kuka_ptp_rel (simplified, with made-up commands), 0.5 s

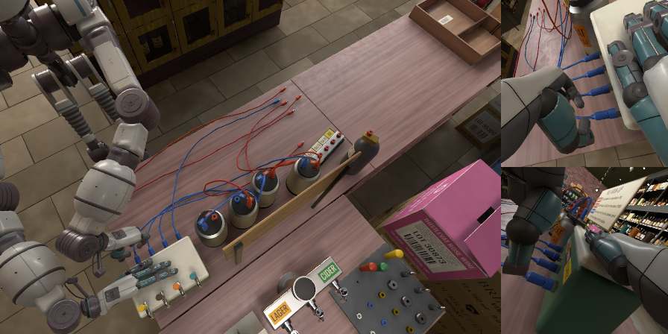R joints 104 20 -71 31 136 -68 -84, 979 -97 110, 9 46 -88, 21 86 47, 33, tips 65 130 91, 38 177 119, 7 190 126. L joints 116 0 -97 57 77 -103 158, 855 -94 98, 14 -19 -97, 15 -96 22, 12, tips 25 -36 133, 26 -81 135, 9 -55 93. Torso joints 413. Base. Camera 1188 134 1184, -30 27 -91, 58 81 4

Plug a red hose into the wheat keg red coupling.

R: PTP_REL {A1 0.18, A2 0.11, A3 -0.01, A4 0.22, A5 -0.01, A6 0.02, A7 0.21}
R: GRIP(17.8)
L: PTP_REL {A1 4.68, A2 4.65, A3 1.90, A4 9.80, A5 3.60, A6 -4.67, A7 4.00}
L: GRIP(10.7)
L: SET_thumb({thumb_x -0.3, thumb_y -1.2, thumb_z -1.0})
L: SET_index({index_x -0.2, index_y 1.1, index_z 0.5})
SET_torso({t1 -1.3})
